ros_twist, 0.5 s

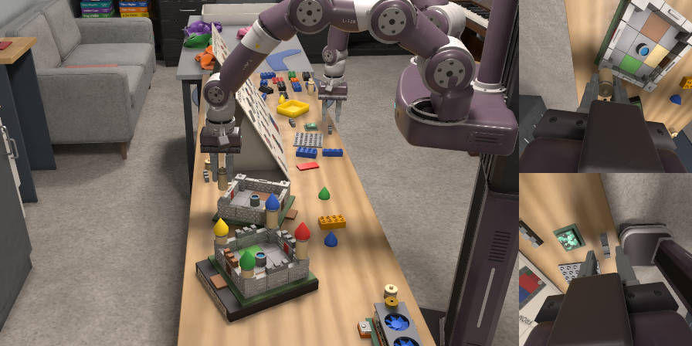R 361 -356 53, 0 0 -100, -98 -17 0, 34. L 544 253 129, 0 0 -100, -98 -22 0, 24. Base. Camera 154 1337 770, 23 -84 -48, -97 -26 0

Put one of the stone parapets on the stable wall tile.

right_twist: {linear: {x: 0.001, y: 0.001, z: -0.016}, angular: {x: 0.00, y: 0.00, z: 0.00}}
right_gripper: {position: 0.028}
left_twist: {linear: {x: 0.000, y: 0.000, z: 0.000}, angular: {x: 0.00, y: 0.00, z: 0.00}}
left_gripper: {position: 0.000}
cmd_vel: {linear: {x: 0.000, y: 0.000}, angular: {z: 0.000}}
